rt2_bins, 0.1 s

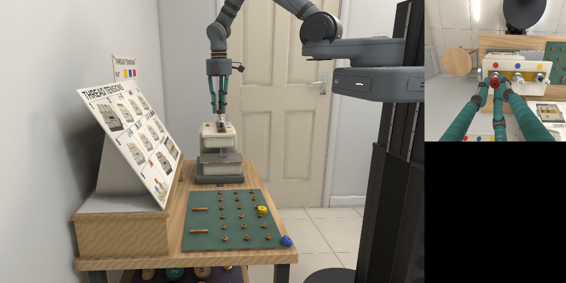R 511 -275 242, 0 -1 -100, -70 71 -1, 24. Base. Camera 561 832 413, -2 -96 -26, -100 2 -2

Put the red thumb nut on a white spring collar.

0 128 128 128 128 128 87 226 128 128 128
